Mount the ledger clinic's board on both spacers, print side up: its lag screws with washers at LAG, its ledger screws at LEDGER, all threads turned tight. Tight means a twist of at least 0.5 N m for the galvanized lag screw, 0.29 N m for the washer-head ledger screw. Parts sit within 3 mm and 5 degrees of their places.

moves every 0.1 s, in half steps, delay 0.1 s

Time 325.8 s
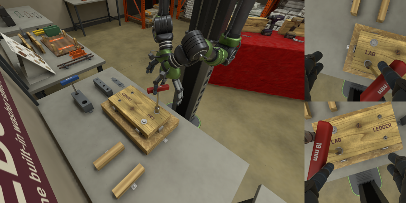C547 R504608391473596488444494582101t500450650i512568647m488568647e513587491 L512607359488595472417506555104t500553650i512432647m488432647e591587419

Rt500465489 Lt500535486
Rt500463487 Lt500534485
Rt500465486 Lt500530486
Rt500470486
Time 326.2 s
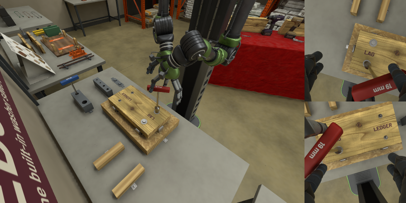C547 R504608391473596489442493581116t500435647i512568647m488568647e513587491 L511608360489595472416506554126t500575643i512432647m488432647e591587420

Lt500515492
Lt500508495
Rt500486493 Lt500503498
Rt500490495 Lt500501500
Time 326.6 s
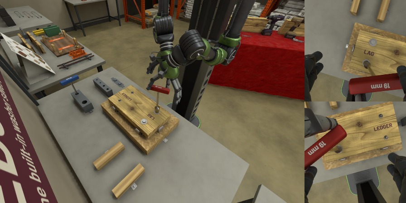C547 R505608391473596489441492580126t500420641i512568647m488568647e513587490 L511608361489595472416507554126t500585639i512432647m488432647e591587420

R494492497t500492496 L504496504t500498501
R479480518t500494497 L523484483t500495502
R457464536t500497499 L544470465t500493503
R436452540t500501500 L567456460t500492504
